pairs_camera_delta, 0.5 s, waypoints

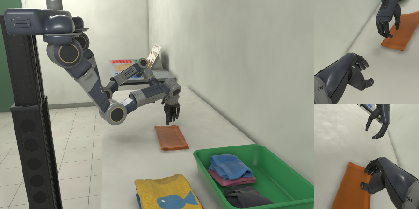R 58 86 1393, -3 95 30, 10 -29 95, 33, tips 15 23 124, 21 70 125, 4 71 125, -13 72 121, -28 73 109. L 7 -18 1585, -1 95 30, -93 -12 34, 40, tips 15 -20 124, 21 -75 126, 4 -75 125, -12 -74 122, -28 -77 109. Base. Camera 1377, -1 -95 -31

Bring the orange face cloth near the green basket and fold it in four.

R: position x=-10 y=+19 z=+37 rotation rx=+0.8 ry=-11.8 rz=-6.1 thumb thumb_x=-1 thumb_y=+0 thumb_z=+0 index index_x=+0 index_y=+0 index_z=+0 middle middle_x=+0 middle_y=+0 middle_z=+0 ring ring_x=+0 ring_y=+0 ring_z=+0 little little_x=+0 little_y=+0 little_z=+0 | L: position x=-34 y=-5 z=+26 rotation rx=+0.4 ry=+4.9 rz=-0.2 thumb thumb_x=+0 thumb_y=+0 thumb_z=+0 index index_x=+0 index_y=+0 index_z=+0 middle middle_x=+0 middle_y=+0 middle_z=+0 ring ring_x=+0 ring_y=+0 ring_z=+0 little little_x=+0 little_y=+0 little_z=+0 | base forward=+0 left=+0 turn_left=+0.0
